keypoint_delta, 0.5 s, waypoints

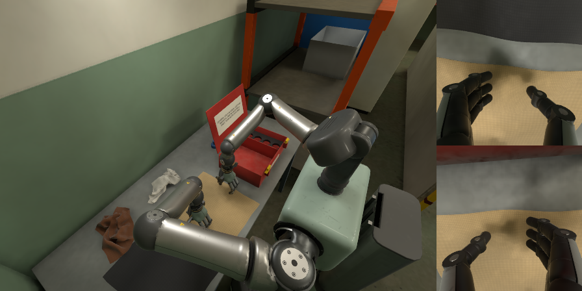R 40 978 695, 0 100 0, 83 0 -56, 62, tips 0 -42 145, 23 38 147, 0 38 147, -23 38 147. L -106 977 479, 0 100 1, -82 -1 57, 60, tips 0 40 145, 23 -38 147, 0 -38 147, -23 -38 147. Base. Camera 1016, -1 69 73, 100 1 0

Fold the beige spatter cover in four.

R500509500503499498495500503t500503500i500500500m500500500r500500500 L500510500504499498497499503t500499500i500499499m500499499r500499499 B500500500
